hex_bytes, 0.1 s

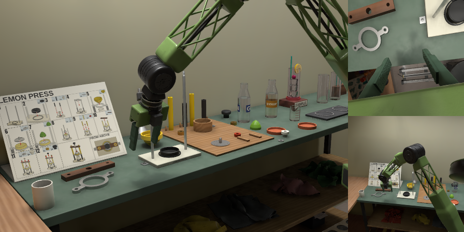R -108 417 1250, -22 94 26, 75 0 66, 74. Base. Camera 536, -1 25 97, 100 3 0

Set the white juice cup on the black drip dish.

8366CF802800800800492800800800
